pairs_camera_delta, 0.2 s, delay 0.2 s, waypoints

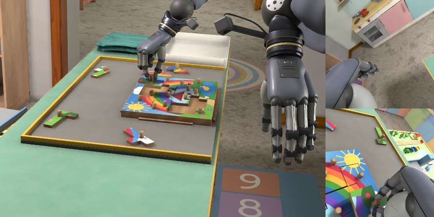R -35 -101 1641, -3 94 34, -88 13 -45, 2, tips 15 34 124, 16 58 126, 7 44 71, -10 40 63, -21 39 57. L 182 52 888, -5 93 37, -2 -37 93, 96, tips 15 12 123, 21 -106 124, 4 -106 125, -13 -107 122, -28 -104 102. Base. Camera 595, 5 -93 -37

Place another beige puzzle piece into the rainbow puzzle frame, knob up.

R: position x=+13 y=+9 z=-20 rotation rx=+0.3 ry=-16.4 rz=-6.7 grip=-2 thumb thumb_x=+1 thumb_y=+3 thumb_z=-1 index index_x=+0 index_y=-3 index_z=-1 middle middle_x=+0 middle_y=+0 middle_z=+0 ring ring_x=+1 ring_y=+0 ring_z=+0 little little_x=+0 little_y=+0 little_z=+0 | L: position x=+0 y=+0 z=+0 rotation rx=-0.1 ry=+0.3 rz=+0.1 | base forward=+0 left=+0 turn_left=+0.0
